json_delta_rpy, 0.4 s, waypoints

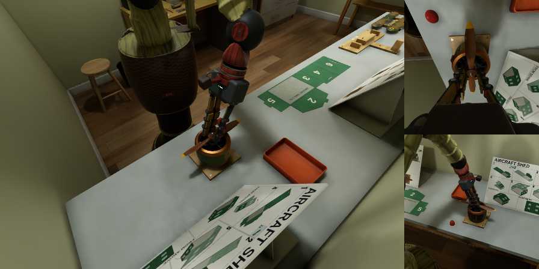R 604 106 126, 15 -33 -93, 93 37 1, 26. Base. Camera 965 9 567, -63 11 -77, 26 96 -7

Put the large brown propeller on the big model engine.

{"arm": {"position": {"x": -0.7, "y": -0.2, "z": -1.7}, "rotation": {"roll": 0.0, "pitch": 0.3, "yaw": 0.2}, "grip": 0.31}}
